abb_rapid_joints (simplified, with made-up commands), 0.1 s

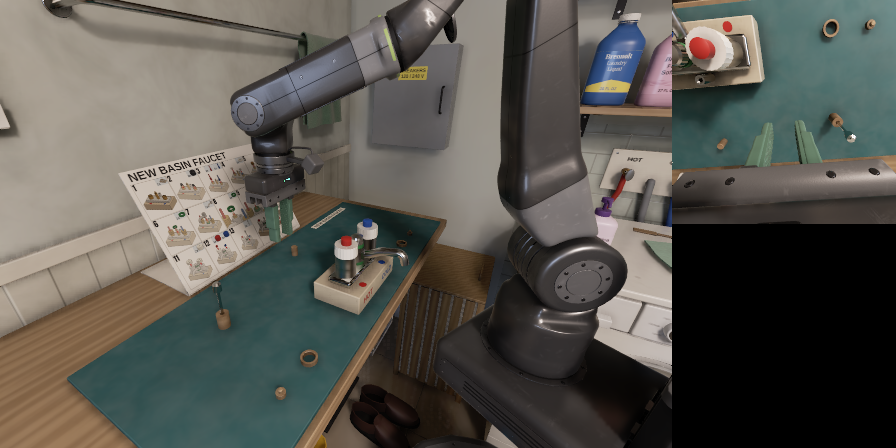R joints -50 28 85 0 67 24, 410 317 179, 0 0 -100, -44 90 -1, 26. Torso joints 485. Base. Camera -89 521 441, 76 -50 -42, -55 -83 0
MoveAbsJ [-50.1,27.6,85.3,-0.3,67.1,24.0], v10, fine, tool0;
g_MoveTo 25.5;
Set_torso [485.1];
Set_base [0.0,0.0,0.0];

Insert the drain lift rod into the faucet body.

MoveAbsJ [-53.7,32.6,78.9,0.0,68.3,27.4], v400, fine, tool0;
